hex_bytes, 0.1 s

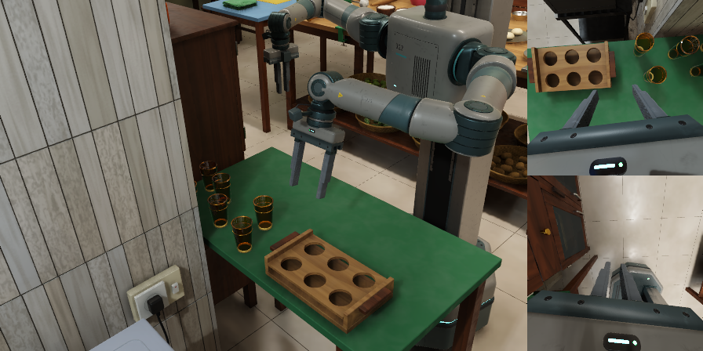R 23 781 1906, 0 100 0, 87 0 50, 22. L 63 724 1113, -21 96 -19, -71 -2 71, 79. Base. Camera 1648, -3 52 85, 100 7 0

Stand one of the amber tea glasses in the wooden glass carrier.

800800800800800800D4280080080080080080062B9287E47CA
